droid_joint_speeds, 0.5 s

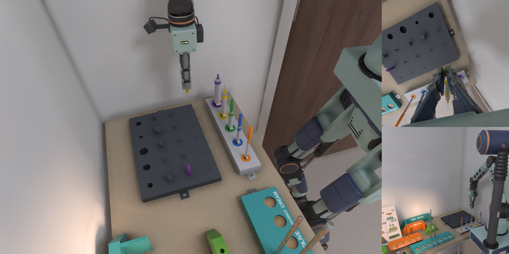R joints 27 36 17 99 -14 46 -5, 528 -128 147, 1 -1 -100, 3 -100 1, 8. Torso joints 394. Base. Camera 538 466 608, -1 -67 -75, -99 9 -6

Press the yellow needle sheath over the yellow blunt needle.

[0.07, -0.54, -0.04, 0.61, 0.20, -0.10, 0.27, 1.00, 0.000, 0.000, 0.000, 0.000]
